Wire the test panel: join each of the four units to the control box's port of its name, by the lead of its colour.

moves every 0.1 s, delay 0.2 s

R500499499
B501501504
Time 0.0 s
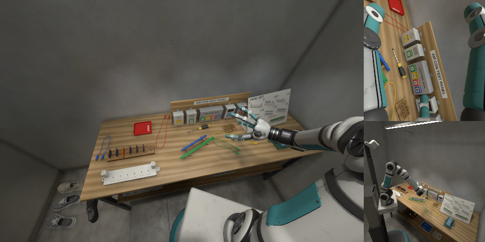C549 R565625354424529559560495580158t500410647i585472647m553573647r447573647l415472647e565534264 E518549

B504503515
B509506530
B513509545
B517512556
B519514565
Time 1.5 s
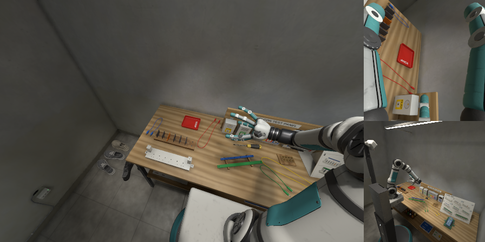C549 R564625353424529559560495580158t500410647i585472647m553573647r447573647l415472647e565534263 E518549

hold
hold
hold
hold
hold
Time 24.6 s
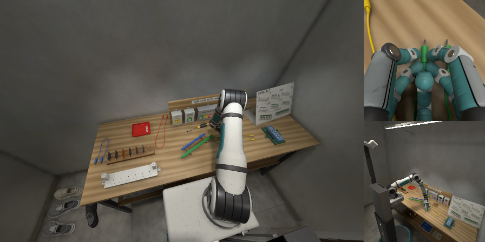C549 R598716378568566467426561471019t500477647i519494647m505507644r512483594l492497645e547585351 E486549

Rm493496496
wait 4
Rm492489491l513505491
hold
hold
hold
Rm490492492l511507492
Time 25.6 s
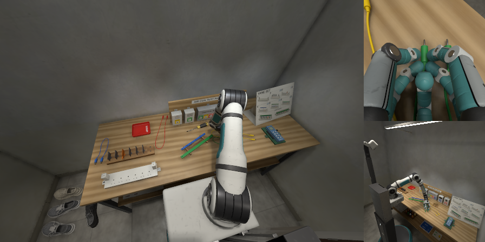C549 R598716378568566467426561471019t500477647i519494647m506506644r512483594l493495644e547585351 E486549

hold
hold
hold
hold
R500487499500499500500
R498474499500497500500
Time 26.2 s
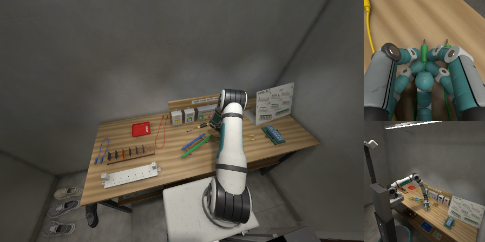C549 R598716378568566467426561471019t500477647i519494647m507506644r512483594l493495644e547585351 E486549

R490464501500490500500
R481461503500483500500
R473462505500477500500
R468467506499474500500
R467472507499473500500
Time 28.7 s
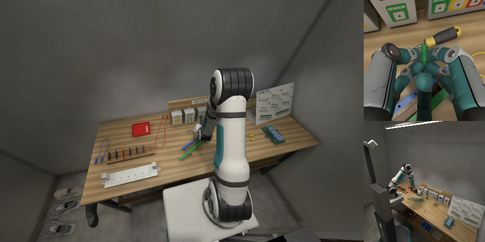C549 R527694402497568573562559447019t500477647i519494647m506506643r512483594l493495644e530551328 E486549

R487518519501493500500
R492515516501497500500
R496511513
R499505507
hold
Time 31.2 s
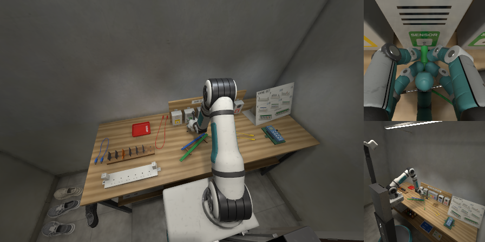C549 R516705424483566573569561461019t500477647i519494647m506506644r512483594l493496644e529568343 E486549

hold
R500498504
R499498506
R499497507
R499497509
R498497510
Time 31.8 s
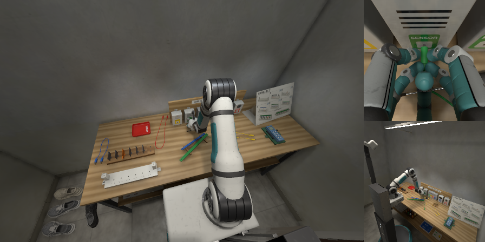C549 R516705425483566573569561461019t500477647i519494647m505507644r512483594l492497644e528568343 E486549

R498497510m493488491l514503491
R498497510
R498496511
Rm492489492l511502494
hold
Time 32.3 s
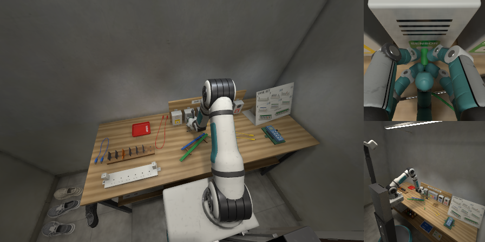C548 R515704427483567573569560460020t500477647i519494647m504509644r512483594l491499644e528568344 E486549

R499498510
hold
R499498508
R500499504
R501500499
R502501495
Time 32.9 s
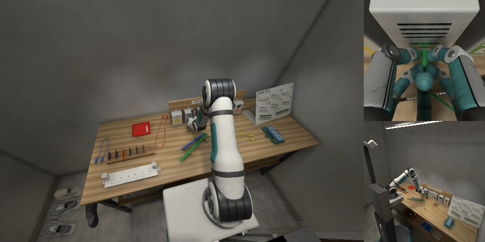C548 R515704428483567572569560460021t500477647i519494647m503511644r512483594l490501644e528568344 E486549

R503500493
R502499494m491491492l510504494
Rm491494494l508505495
Rm493495495l505505497
Rm493494495l505504497
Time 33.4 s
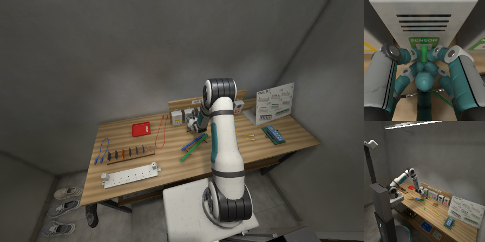C549 R516704425483566573569561461018t500477647i519494647m505505643r512483594l494496644e528568342 E486549

Rm504505501l493498501
R501500498m504506501
hold
Rm504507501l493498501
Rm502503502l497500502
Rm500501503
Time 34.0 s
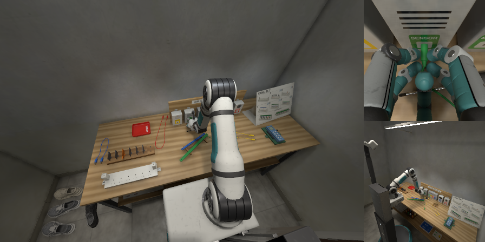C549 R516704424483566573569561461021t500477647i519494647m508509643r512483594l489495644e528568343 E486549

Rm499499502
Rl501501500
Rm499499500l501501500
hold
hold
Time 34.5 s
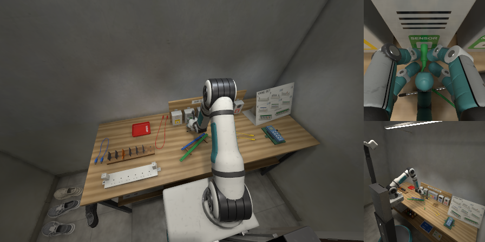C549 R516704425483566573569561461023t500477647i519494647m509512646r512483594l486495646e528568343 E486549

R502488495
R503478490
R504472484500503500500
R504472481500508501500
R503476482500512501500
R503481485499514500500
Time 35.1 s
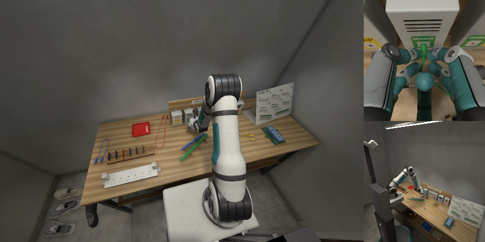C549 R517695420486566574568561459023t500477647i519494647m508511646r512483594l486495646e529561337 E486549

R504484487499515500500
R505486488499516500500
R506487489500516500500
R506488489500516500500
R508489490500516501500
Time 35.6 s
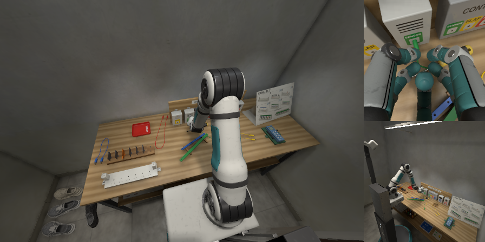C549 R519686413505567574553561441023t500477647i519494647m508511646r512483594l486495646e524551327 E486549

R509490491500517501500
R510491492499517500500
R510491492499518500500
R512491492500519500500
R513492493500519500500
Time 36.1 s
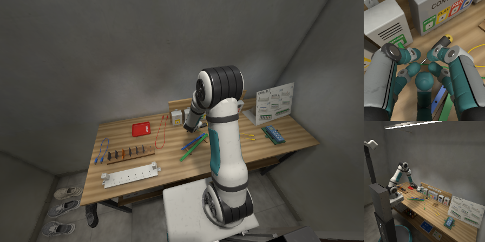C549 R524681408527567569533561428023t500477647i519494647m508511646r512483594l486495646e519547322 E486549

R515493494499520501500
R516493493499522501500
R517494493499525501500
R519496493499526500500
R520497493499526500500
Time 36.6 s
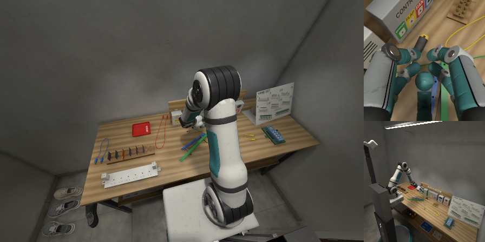C549 R532677404550568554503561421023t500477647i519494647m508511646r512483594l486495646e517547320 E486549

R521498492500527501500
R521501492500527501500
R521503493499527501500
R521506493499527501500
R521507493499527501500
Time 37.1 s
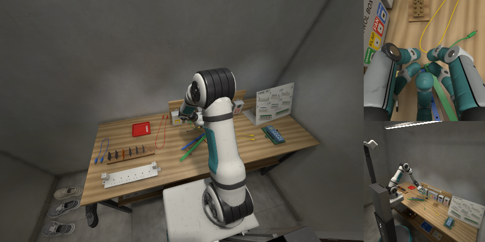C549 R543677399568569523463560429023t500477647i519494647m508511646r512483594l486495646e517551325 E486549

R522509493499526500500
R522511492499526500500
R524513491499527501500
R525514491500526501500
R525517490500524500500
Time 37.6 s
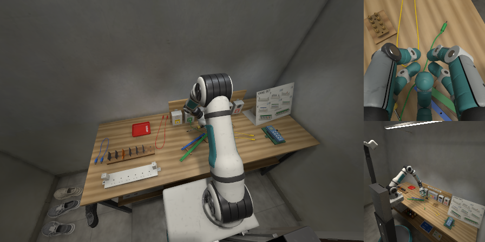C549 R554682394570571486433558454023t500477647i519494647m508511646r512483594l486495646e521560335 E486549

R524519489500521500500
R521519490500513501500
R516515491
R508508494500500500500
R503502497
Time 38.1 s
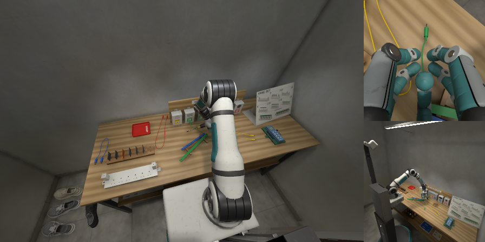C549 R565692388559571463420557480023t500477647i519494647m508511646r512483594l486495646e530570344 E486549

R500500499
hold
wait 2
R508507495500501500500
R515515490
R521522486500502500500
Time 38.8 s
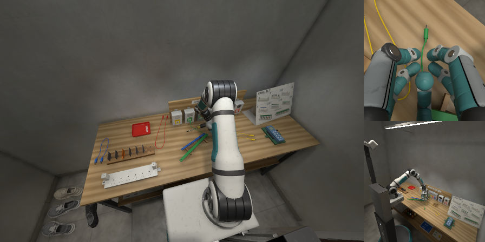C549 R567693387560571463420557480023t500477647i519494647m508511646r512483594l486495646e531571345 E486549

R522525486500502500500
R522526485500502500500
R520525486500502500500
R517522488
R514519491
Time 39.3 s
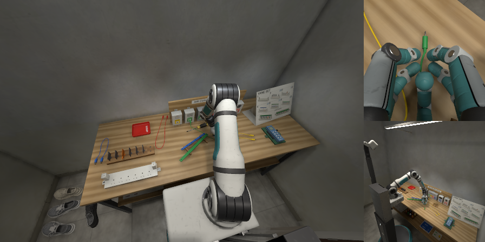C549 R577705381559571461420557483023t500477647i519494647m508511646r512483594l486495646e537577348 E486549

R510515493
R507511494
R503506496
hold
R500501499500501500500m499503502l498502502
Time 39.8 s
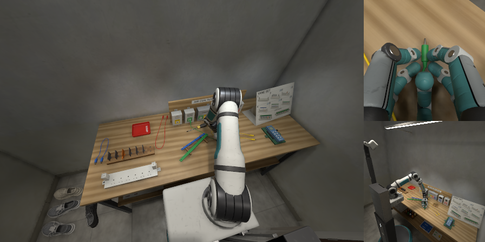C549 R583715376558571460419557483023t500477647i519494647m508511646r512483594l487495646e541583350 E486549

Rm499505503l496504503
R501501499500500500500m499507503l495505503
R501501498m498509503l493506503
Rm498510503l491506503
Rm492497498l505507498
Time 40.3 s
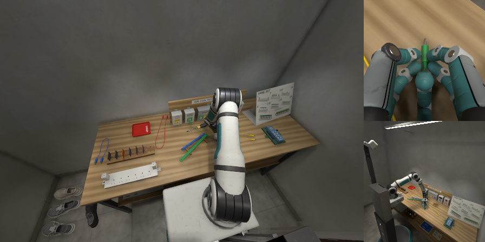C549 R583715377558571459420557484022t500477647i519494647m509510647r512483594l489495647e541583351 E486549

Rm489489491l513507491
Rm490490491
Rm493495495l507505495
Rl506506496
Rm492497496l505506496
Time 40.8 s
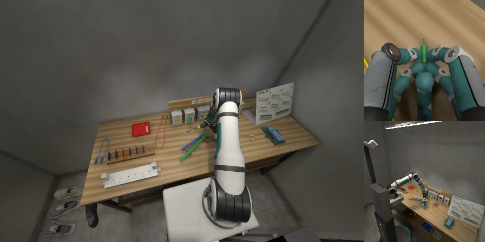C549 R583715376558571459420557484019t500477647i519494647m506507645r512483594l492497645e541583351 E486549

Rl505506496
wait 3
R501489500502500502500
R502478503504499505500
R504472509508496511500
R507473514512493517500
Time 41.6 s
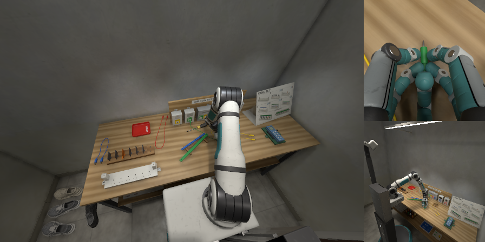C549 R584713376557573461418556485020t500477647i519494647m505509645r512483594l491499645e542581349 E486549

R509476519513488517500
R510480522511483515500
R509484524509478512500
R508487523507476508500
R504489522506475505500
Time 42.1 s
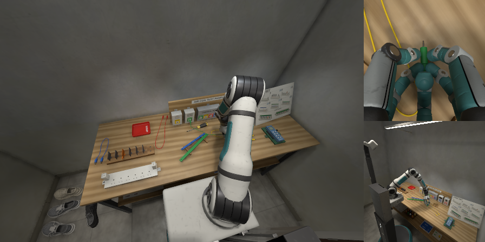C549 R587701387540591488410536475020t500477647i519494647m505509645r512483594l491499645e547563337 E486549

R500490520505474504500
R494491518504473502500
R489493516503473501500
R486495513502474500500
R484496510502474500500
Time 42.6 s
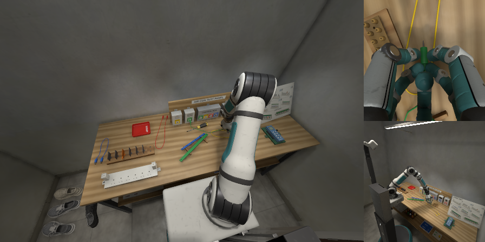C549 R587696400532594514429533438020t500477647i519494647m504509645r512483594l491499645e550557331 E486549

R483497508502473499500
R482497507503473498500
R481498506503473498500
R480499504503474498500
R480499504503474497500
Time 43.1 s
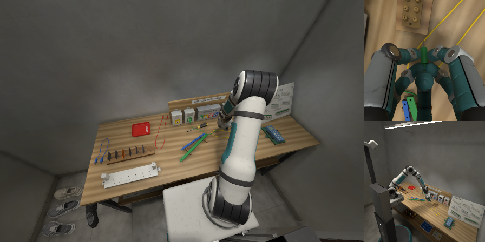C549 R578694406523592531469537413020t500477647i519494647m504509645r512483594l491499645e548554329 E486549

R480500503503474496500
R479500503504474496500
R478501502505474496500
R477501503506474495500
R476502503507475495500
